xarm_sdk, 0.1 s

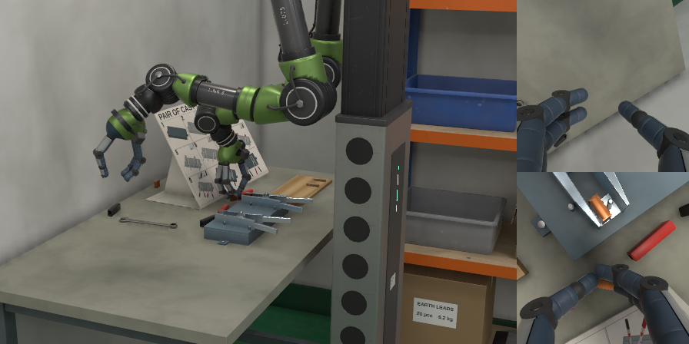R 334 -180 841, -14 14 -98, 48 87 6, 4, tips 0 -13 144, 12 -1 143, -12 17 147. L 411 295 1021, 25 6 -97, 60 78 20, 34, tips 0 26 146, 12 -25 147, -12 -25 147. Base. Camera -620 1828 1549, 39 -88 -28, -92 -40 0
right.set_servo_cartesian([333.8, -180.4, 841.3, 176.5, -10.8, 151.8])
right.set_gripper_position(26)
right.move_thumb(0.0, -12.9, 143.8)
right.move_index(11.5, -0.8, 142.7)
right.move_middle(-11.5, 16.9, 146.8)
left.set_servo_cartesian([411.4, 294.9, 1020.9, 168.1, 9.3, 140.4])
left.set_gripper_position(229)
left.move_thumb(0.0, 26.2, 145.8)
left.move_index(11.5, -24.9, 147.0)
left.move_middle(-11.5, -24.9, 146.5)
base.move(0.0, 0.0, 0.0)

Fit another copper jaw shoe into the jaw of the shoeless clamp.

right.set_servo_cartesian([334.0, -180.7, 854.4, 176.5, -10.9, 151.8])
right.set_gripper_position(0)
right.move_thumb(0.0, -4.6, 140.5)
right.move_index(11.5, -1.3, 142.4)
right.move_middle(-11.5, 2.9, 141.8)
left.set_gripper_position(230)
left.move_thumb(0.0, 26.5, 145.7)
left.move_index(11.5, -24.6, 147.0)
left.move_middle(-11.5, -25.6, 146.9)
